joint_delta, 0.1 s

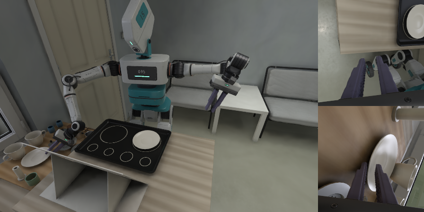R joints 86 47 -133 85 -146 70 -137, 547 -526 687, 39 -70 -59, 29 -52 81, 18. L joints 123 77 -100 86 -64 108 17, 400 427 1004, 0 -34 -94, 0 -94 34, 24. Torso joints 262. Base. Camera 1139 301 1438, -85 -16 -50, -17 98 -3

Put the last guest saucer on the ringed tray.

R499499500497498499501482 B500500500
